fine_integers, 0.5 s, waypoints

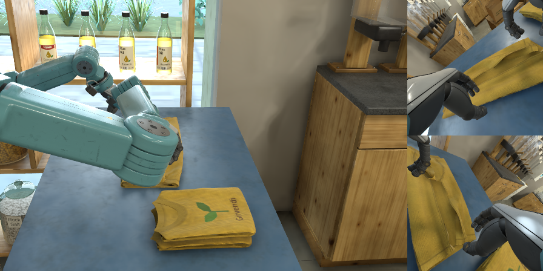R 533 -151 872, -9 3 -100, 99 -13 -9, 38, tips 15 20 124, 21 74 126, 4 73 125. L 564 57 874, -8 4 -100, -93 35 9, 37, tips 15 -21 125, 22 -73 126, 4 -73 125. Base. Camera -63 -883 1417, 64 62 -45, 71 -70 5
53272,-15114,87181,-23028,-20095,667,3836,1491,1993,12440,2098,7354,12552,418,7305,12542,56424,5696,87413,17569,-25482,-1268,3719,1522,-2080,12463,2152,-7291,12552,432,-7308,12548,0,0,0

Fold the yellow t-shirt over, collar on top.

55604,-16637,86475,-16092,-26547,98,3814,1472,1944,12439,2101,7345,12554,416,7295,12545,50254,-4772,86744,21693,-22581,-570,3733,1531,-2057,12463,2149,-7298,12550,434,-7316,12544,-5,-6,4
